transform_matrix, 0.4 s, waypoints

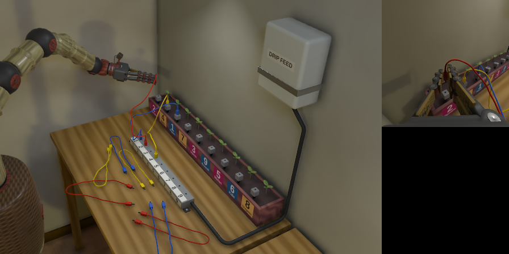R 752 525 227, 93 -31 -20, -32 -95 -3, 11. Base. Camera 344 -1210 1141, 28 78 -56, 95 -31 3
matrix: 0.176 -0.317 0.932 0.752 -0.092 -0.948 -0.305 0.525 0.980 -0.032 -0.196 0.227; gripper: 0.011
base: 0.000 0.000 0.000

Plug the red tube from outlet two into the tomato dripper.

matrix: 0.136 -0.272 0.953 0.769 -0.038 -0.962 -0.269 0.527 0.990 0.000 -0.141 0.172; gripper: 0.000
